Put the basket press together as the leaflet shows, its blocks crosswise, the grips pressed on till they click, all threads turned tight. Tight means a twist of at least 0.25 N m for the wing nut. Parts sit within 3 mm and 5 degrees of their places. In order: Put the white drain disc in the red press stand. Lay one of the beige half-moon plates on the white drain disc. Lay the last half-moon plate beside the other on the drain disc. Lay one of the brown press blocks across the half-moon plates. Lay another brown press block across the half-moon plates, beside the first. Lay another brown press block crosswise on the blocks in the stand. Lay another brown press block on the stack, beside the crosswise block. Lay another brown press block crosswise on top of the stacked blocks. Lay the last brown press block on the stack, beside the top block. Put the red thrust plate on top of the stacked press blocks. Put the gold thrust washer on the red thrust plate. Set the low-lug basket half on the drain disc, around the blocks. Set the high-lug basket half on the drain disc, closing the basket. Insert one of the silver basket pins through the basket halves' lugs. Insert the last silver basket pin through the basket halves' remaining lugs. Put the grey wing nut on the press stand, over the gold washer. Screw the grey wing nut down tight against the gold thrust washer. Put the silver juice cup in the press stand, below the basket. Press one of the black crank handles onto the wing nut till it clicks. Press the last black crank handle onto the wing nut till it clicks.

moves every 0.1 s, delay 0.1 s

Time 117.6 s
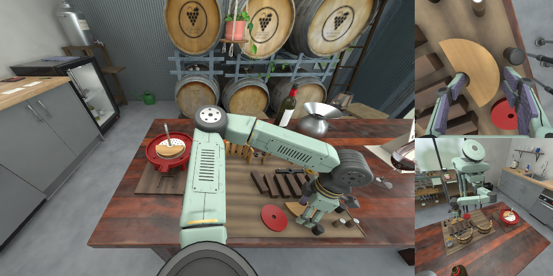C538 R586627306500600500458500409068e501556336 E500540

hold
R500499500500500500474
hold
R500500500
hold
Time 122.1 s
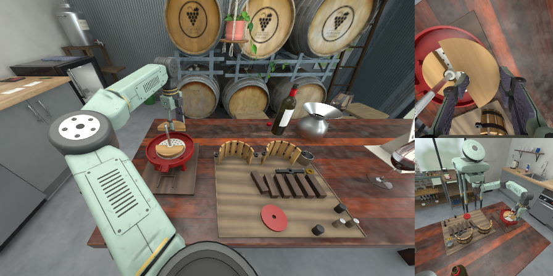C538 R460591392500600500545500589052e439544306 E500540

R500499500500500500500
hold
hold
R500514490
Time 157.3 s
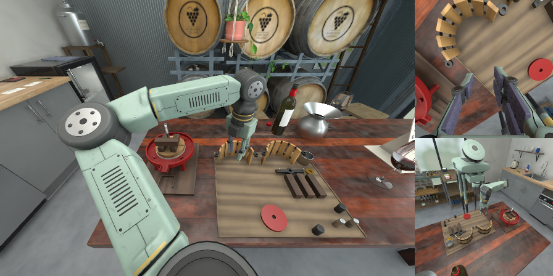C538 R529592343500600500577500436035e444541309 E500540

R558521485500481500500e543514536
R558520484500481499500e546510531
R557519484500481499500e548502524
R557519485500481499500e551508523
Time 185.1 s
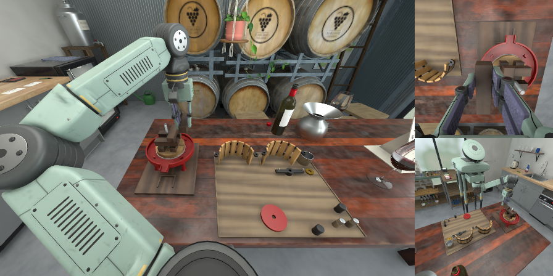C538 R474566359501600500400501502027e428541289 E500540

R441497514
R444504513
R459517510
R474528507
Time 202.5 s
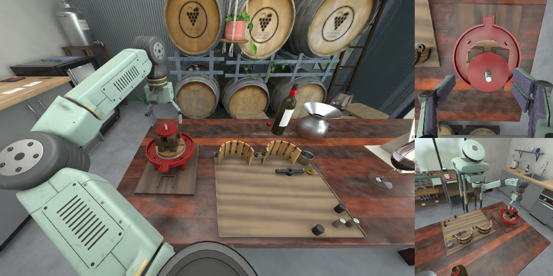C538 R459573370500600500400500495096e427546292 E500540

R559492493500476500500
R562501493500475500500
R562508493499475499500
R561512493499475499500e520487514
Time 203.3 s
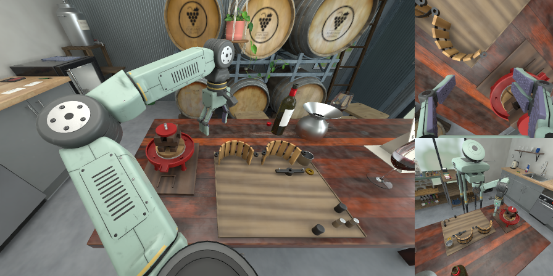C538 R509576365499600500428499430096e443536305 E500540

R561514493500475499460e531506528
R561514492500475499460e534507528
R561513493500475500460e538507527
R560514493500475500500e541503524
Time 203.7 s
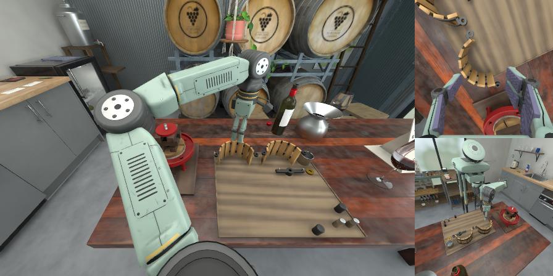C538 R535582362500600500458500409072e456538317 E500540

R560514493500475499500e543507523
R561513493500474499500e546510522
R560514494500475500500
R560514493501475500500
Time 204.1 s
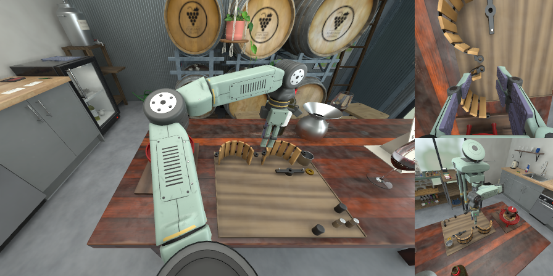C538 R561588359500600499494499400045e475541327 E500540

R559513493501475499500
R560513493501474499500e552513509
R561514494500474499500e556518508
R561515494500475499500
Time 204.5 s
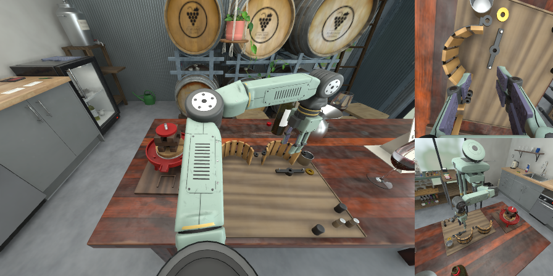C538 R587594356500600499531500405045e498543332 E500540

R560514494501475500500
R554512494501477500500
R547511495501480499500
R535508497501485499500
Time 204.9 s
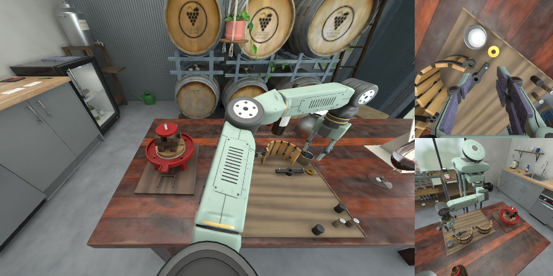C538 R611600354499600499561500421045e522548331 E500540

R524505498501490499500
R512503500501495499500
hold
hold
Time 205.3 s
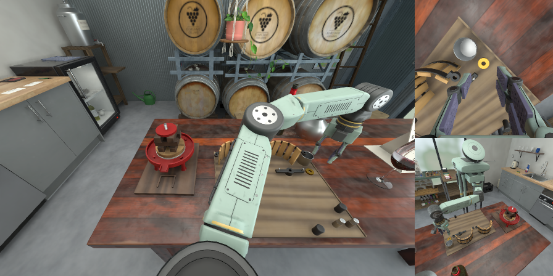C538 R620602353500600500571500430045e533550328 E500540

R500499501500500500500
hold
R500500500
R499501500
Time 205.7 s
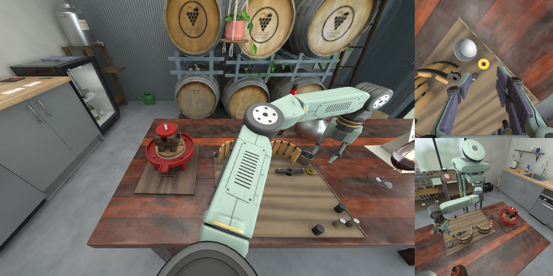C538 R620602353500600500571500430045e534550328 E500540

R499511500
R499524500
R499533499
R499534499500499500500
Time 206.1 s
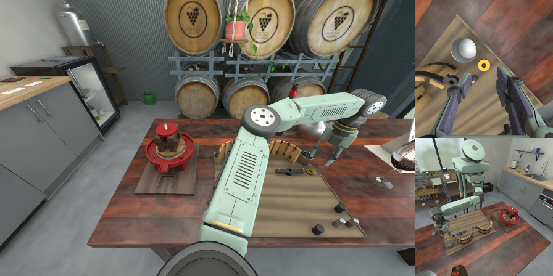C538 R620608353500600500571500430045e533552329 E500540

R499532500
R499530500
R499527500
R500522500
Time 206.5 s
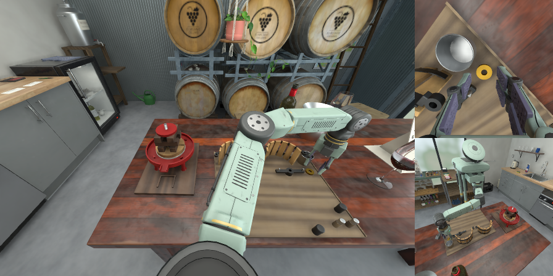C538 R619622353500600500572500430045e532558331 E500540

R500517500
R500512499
R500506500
hold
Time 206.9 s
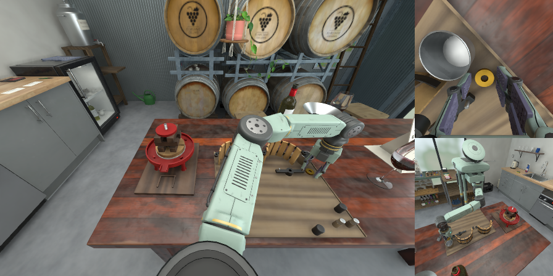C538 R619628352500600500572500430045e531562332 E500540

hold
R501501500500500500476
hold
hold
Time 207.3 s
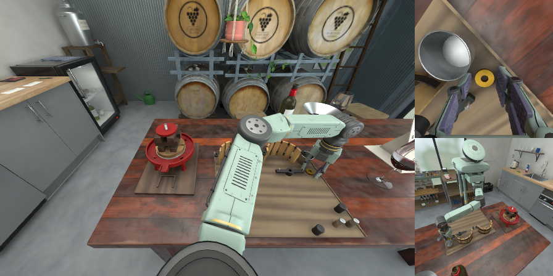C538 R619628353500600500572500430043e531562332 E500540

hold
hold
hold
hold
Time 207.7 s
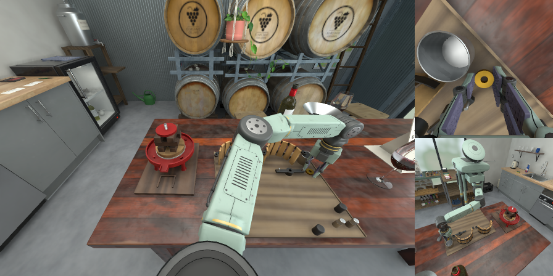C538 R619628353500600500572500430031e531562332 E500540

hold
hold
hold
R500483500
R500464500
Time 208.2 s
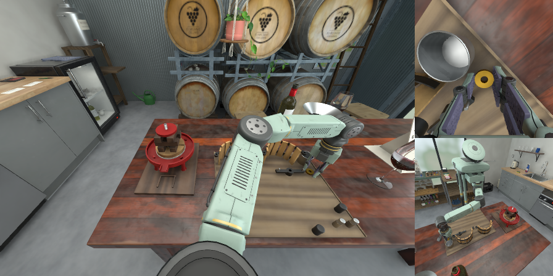C538 R619628353500600500572500430031e532562332 E500540

R499448501
R496443500500501500500
R482448502500508500500
R466456505500515500500
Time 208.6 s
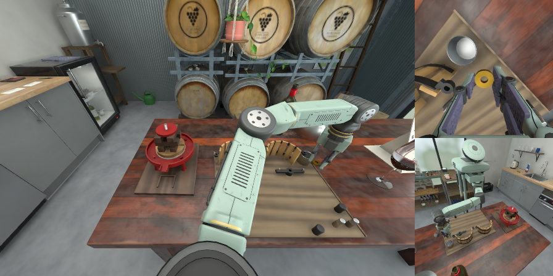C538 R619609353500600500571500430031e531553330 E500540

R452471508500520500500
R443482509499523501500
R439488510499525501500
R438488510499526501500
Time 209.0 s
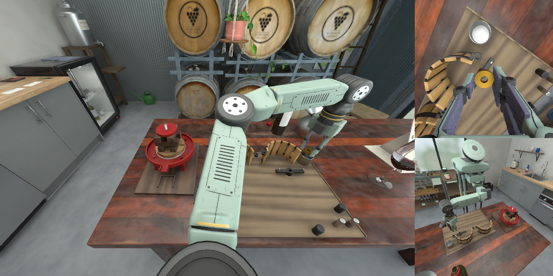C538 R601595355501600501550500413031e513545332 E500540

R438488509500526501500
R439489509500525501500
R438489509499526501500
R438488509499526501500
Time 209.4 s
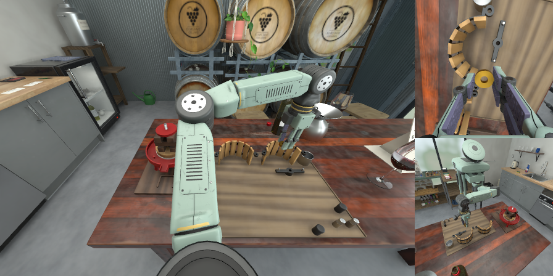C538 R575590359500600501515501401031e489544332 E500540

R438488509499526500500
R438488509499526500500
R439489510500525501500
R438489510500526501500
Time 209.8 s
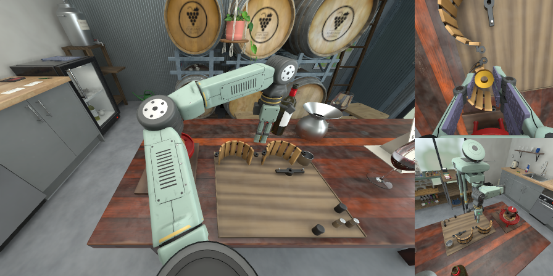C538 R549585362501600500477500403031e468546327 E500540

R440489509500525501500e462498478
R438488509500526501500e463495475
R438487509500526500500e466495474
R440488509500525500500e471494474
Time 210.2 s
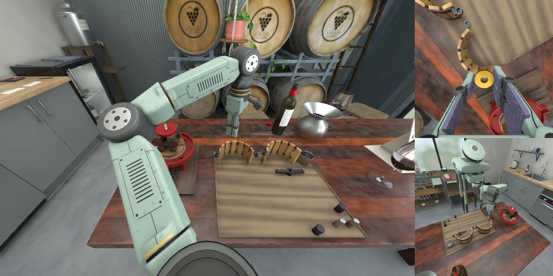C538 R523580366500600501443501418031e451546318 E500540

R438488510500525501500e474497476
R441488509500525501500e478496477
R440488509500525501500e480494476
R438488509500525501500e483497479
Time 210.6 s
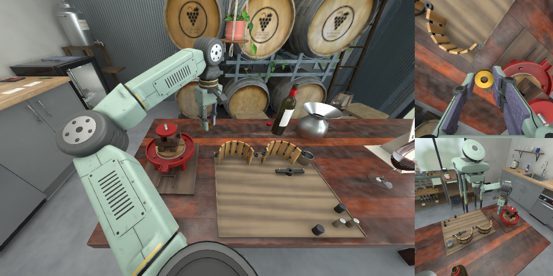C538 R497574370501600500417501444031e439545307 E500540

R439489509500526500500e486494480
R442490509500525500500e490493483
R446490508501523501500e492497488
R454492507501519501500e495501494
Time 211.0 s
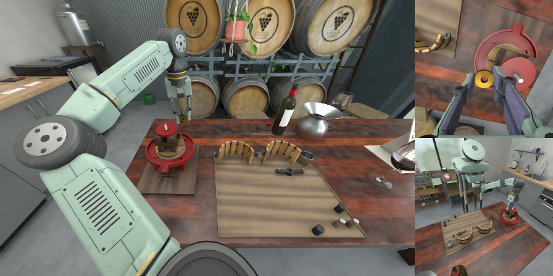C538 R471570373501600500402501479031e433543298 E500540

R468495505500514501500
R480496503500509501500
R491498502501505501500
R497499501
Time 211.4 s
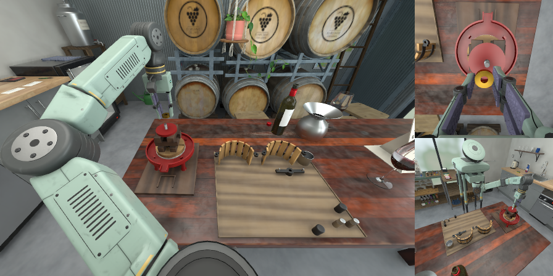C538 R456567375500600500400500500031e432543296 E500540

hold
hold
hold
R501507492
R501514485499500500500
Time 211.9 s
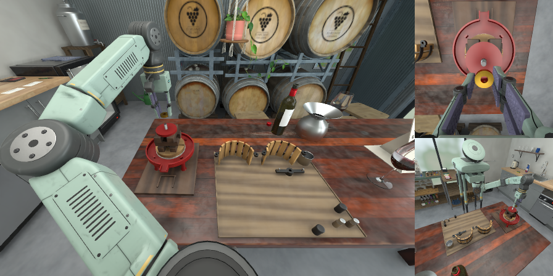C538 R455567375500600501400500502031e432543296 E500540

R500514487
R500510495
hold
R500502500
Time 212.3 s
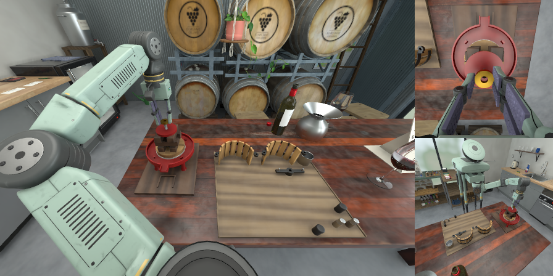C538 R456572371500600500400500502031e428546292 E500540

hold
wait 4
R500502499
R500504499
R499505500
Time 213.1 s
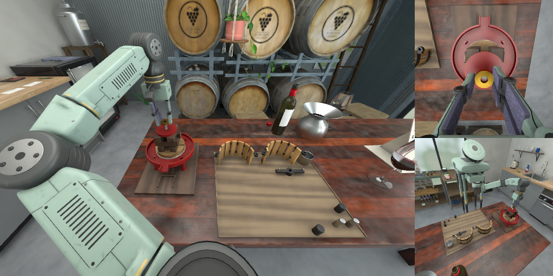C538 R456573371500600500400500502031e427546292 E500540

R499505500
R500506500
R500505500
R500505500
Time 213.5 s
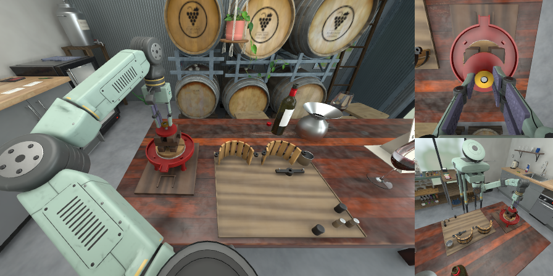C538 R455575371500600500400500502031e427547292 E500540

R500505500
R500505500
R500505500
R500505500
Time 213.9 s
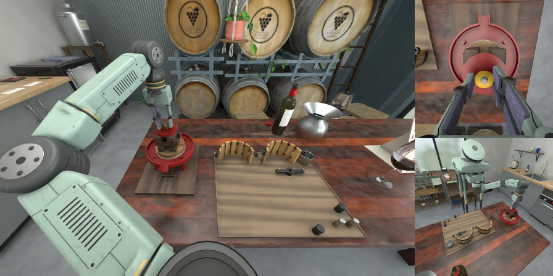C538 R455577371500600500400500502031e426549292 E500540

R500505500
R500505500e499499497
R500505500e499496495
hold
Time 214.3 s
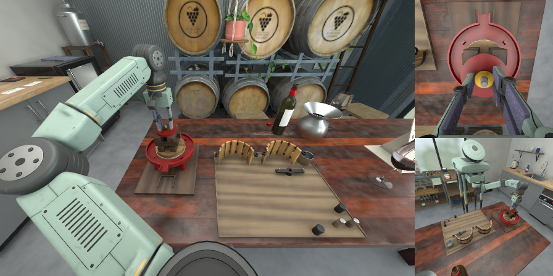C538 R455579371500600500400500502031e426549291 E500540

R500500500
hold
hold
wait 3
R500500500500500500513
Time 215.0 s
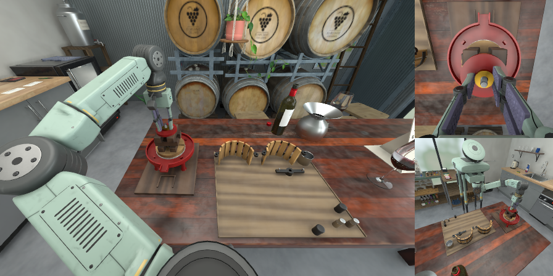C538 R455580371500600500400500502031e426548291 E500540

hold
hold
hold
hold
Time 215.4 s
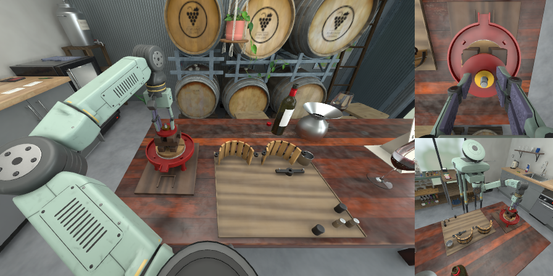C538 R455580371500600500400500502044e426548291 E500540

hold
R500495500
R500482500
R506472501500497500500
R523475503500487500500
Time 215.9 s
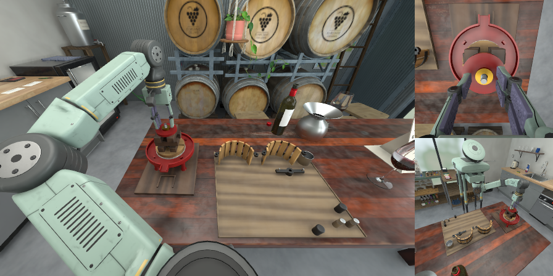C538 R455575371500600500400500501044e427547291 E500540

R539487504500476500500
R548498505500471500500
R552506505500469500500
R553514505500469500500
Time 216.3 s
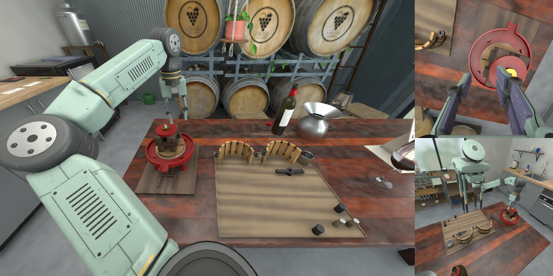C538 R472570373500600500406500467044e433540296 E500540

R552520505500469500493
R552523505500468499500
R552523505500468499485
R553524506500468499500e521508525
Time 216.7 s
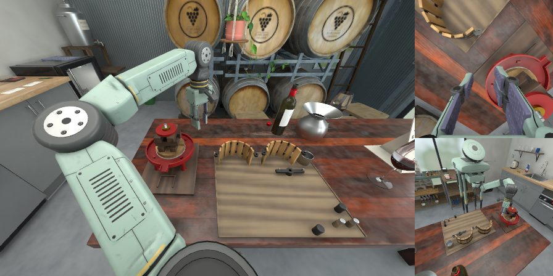C538 R495579375500600500430500428035e440538304 E500540

R553524506501468500500e522512527
R552525505501468500500
R550523505500469499500
R545521504500473499500e525513523
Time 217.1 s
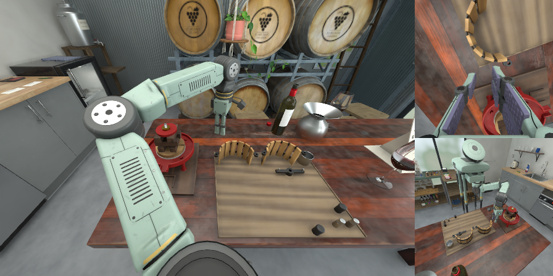C538 R517589377499600500470500405028e451541315 E500540

R537517504500478500500e521516520
R526512503501484500500
R515507502501490499500
R507503500500495499500
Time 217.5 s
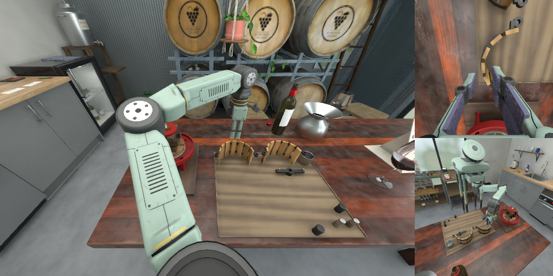C539 R531596379499600500499500400028e460545323 E500540

hold
hold
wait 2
R499514501500501500500
R499527502500502500500
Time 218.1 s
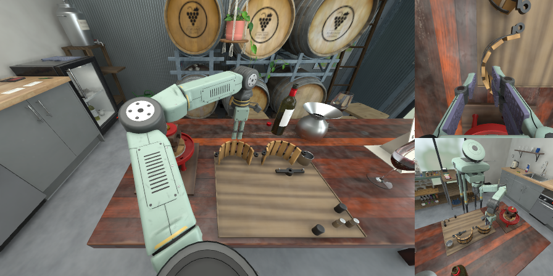C538 R532596379500600500502500400028e461545323 E500540

R499530501
R500524501
R500516500
R500511500
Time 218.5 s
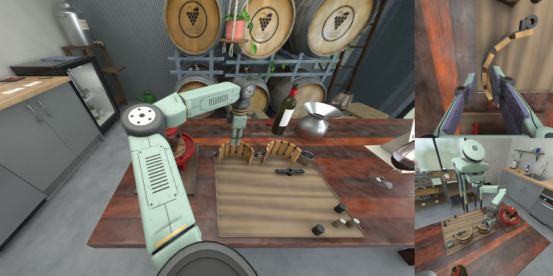C539 R532607379500600500500500400028e460550325 E500540

R500506500
hold
hold
R500500500501500500472
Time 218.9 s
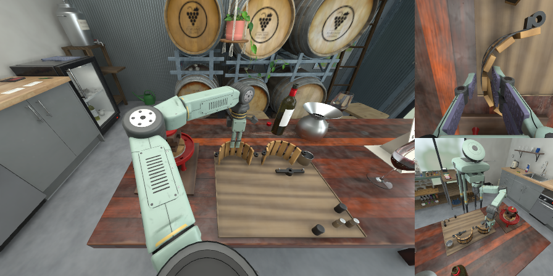C538 R532610380500600500500500400028e460551325 E500540

hold
hold
hold
hold
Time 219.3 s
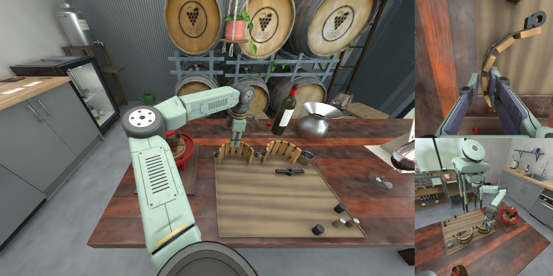C538 R532610380500600501500501400013e459551325 E500540

hold
hold
hold
hold
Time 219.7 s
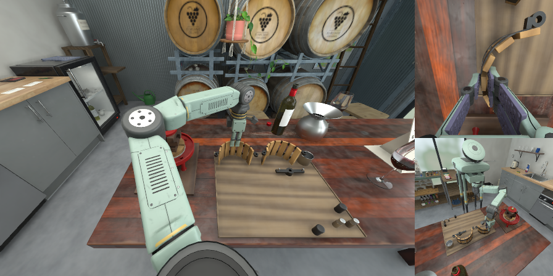C538 R532610380500600501500501400013e459551325 E500540

hold
R499483500
R496465501
R485451504501500500500
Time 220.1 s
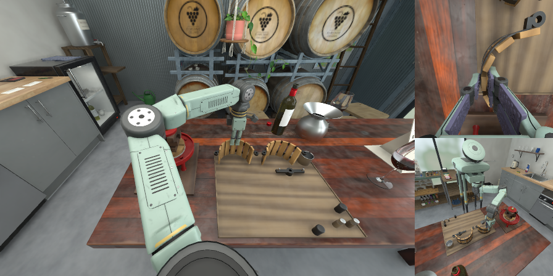C539 R532606379500600501500501400012e459550324 E500540

R474447507502500500500
R467447509502500500500
R466446509503501500500
R467449509503501501500
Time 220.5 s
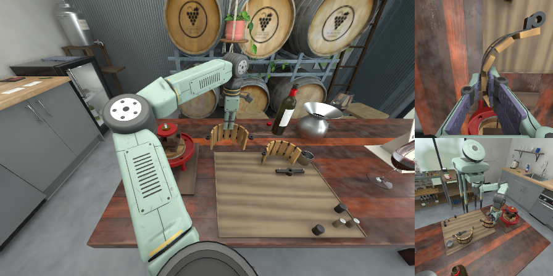C538 R520584383501600504500504400012e457541319 E500540

R466448509503500501500
R466448509503500500500
R465448510504500500500
R462454511504500500500
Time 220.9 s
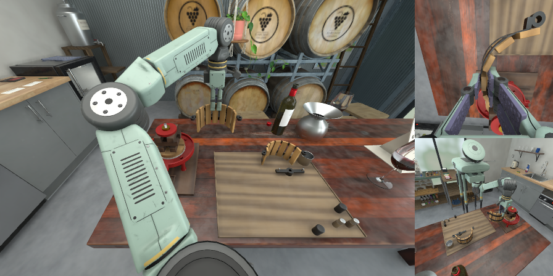C538 R506562386501600508499508400012e455533313 E500540

R457459512504500500500
R450472514504500501500
R444485515505500501500
R442501516506500500500
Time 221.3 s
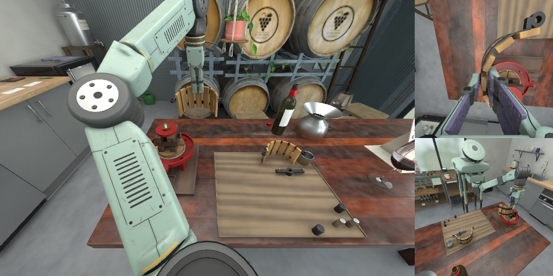C538 R486547392500599514498514401012e455528310 E500540

R443513516506500500500
R446525515505500500500
R455533512505500500500
R468540509
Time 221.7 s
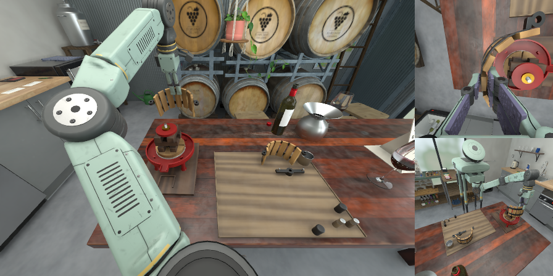C538 R463554398501598522498522402012e446533306 E500540

R483539504
R493531502
R497520501
R499509500500500500500
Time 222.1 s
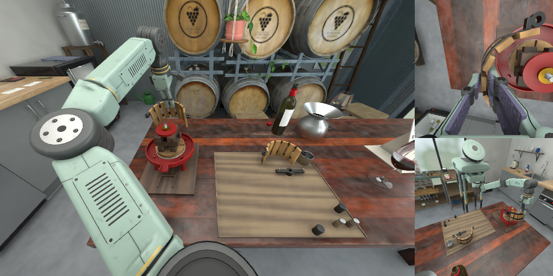C539 R456569400500597524498524403012e437541302 E500540

hold
hold
hold
hold
R499515488493500500500
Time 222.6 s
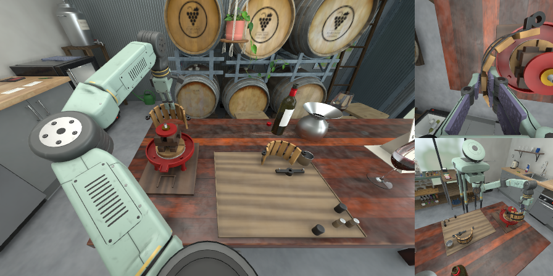C538 R456570400500597524498524403012e436542302 E500540

R499531477485500500500
R499535477484500500500
R500530482486500500500
R500524488490500500500
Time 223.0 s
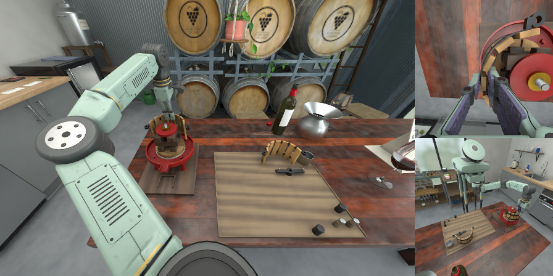C539 R455582392500600507498507400012e435546303 E500540

R500519493494500500500
R500513497
R500508499
R500504500
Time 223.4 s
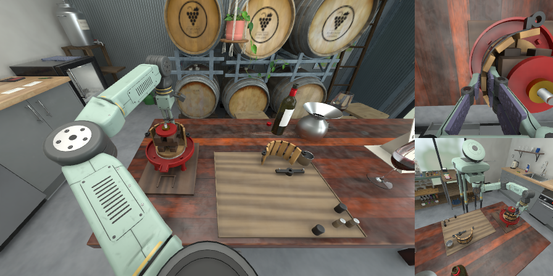C539 R455590389500600499498499400012e435549304 E500540

hold
hold
R500500500500500500510
R500500500500500500505
hold
